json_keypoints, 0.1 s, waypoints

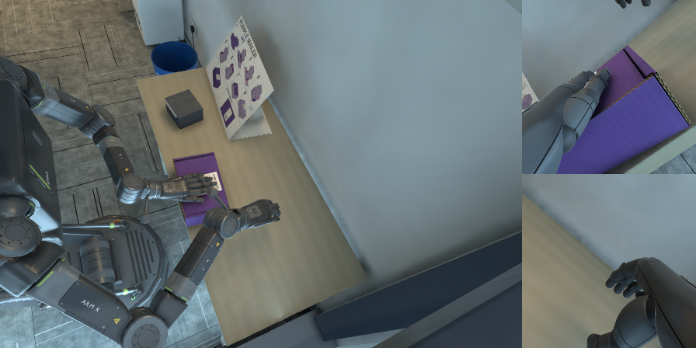R 592 -226 906, 28 5 -96, 95 14 28, 67, tips 15 6 124, 21 88 125, 4 87 125, -13 88 122, -28 90 109. L 408 -52 800, 42 -3 -91, -91 7 -42, 31, tips 55 -104 75, 27 -144 96, 4 -155 100, -18 -146 96, -40 -123 85. Base. Camera 316 -550 1862, 30 42 -86, 92 -37 14
{"right": {"points": [558.9, -231.3, 1020.8, 551.1, -232.0, 893.5, 633.3, -219.6, 917.9], "thumb": [15.1, 5.7, 124.5], "index": [20.9, 87.5, 125.1], "middle": [3.7, 87.2, 125.0], "ring": [-12.9, 88.3, 121.9], "little": [-27.8, 89.9, 109.0]}, "left": {"points": [358.5, -48.2, 909.6, 385.5, -50.4, 790.0, 431.2, -54.1, 811.0], "thumb": [55.2, -103.9, 74.6], "index": [26.8, -143.8, 95.7], "middle": [4.1, -155.1, 99.9], "ring": [-17.9, -146.3, 95.9], "little": [-40.1, -123.2, 84.9]}, "base": [0.0, 0.0, 0.000]}

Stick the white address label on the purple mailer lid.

{"right": {"points": [559.1, -229.8, 1022.1, 550.2, -231.6, 894.9, 632.6, -219.3, 918.4], "thumb": [15.0, 5.1, 124.5], "index": [21.0, 87.0, 125.1], "middle": [4.6, 87.5, 124.8], "ring": [-12.8, 88.2, 121.8], "little": [-27.3, 91.6, 108.1]}, "left": {"points": [370.2, -47.9, 916.4, 396.1, -49.9, 796.6, 441.5, -53.5, 816.8], "thumb": [55.6, -103.9, 74.3], "index": [26.8, -142.6, 97.2], "middle": [4.1, -152.6, 103.0], "ring": [-17.0, -144.0, 97.8], "little": [-40.2, -122.4, 85.4]}, "base": [0.6, -0.5, 0.000]}
